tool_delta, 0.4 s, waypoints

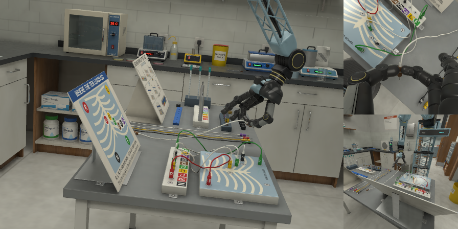R 307 369 1482, -47 86 -19, -57 -13 81, 2, tips 0 -15 158, 30 97 175, 0 10 161, -30 97 175. Camera 1298, 2 24 97, 100 -9 0

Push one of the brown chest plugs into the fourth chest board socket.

R587418543515549485498t500517489i500498501m500473480r500498501
